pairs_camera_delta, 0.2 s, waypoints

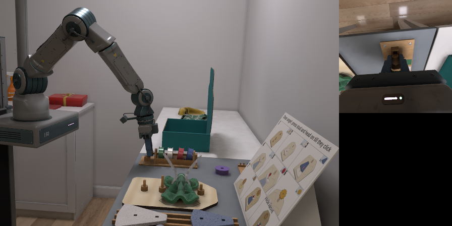R -79 157 1372, 13 98 17, 7 -18 98, 20. Base. Camera 454, 4 -98 -18

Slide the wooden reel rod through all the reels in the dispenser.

position x=+0 y=+0 z=+1 rotation rx=+0.0 ry=+0.7 rz=-1.0 grip=-11 | base forward=+0 left=+0 turn_left=+0.0
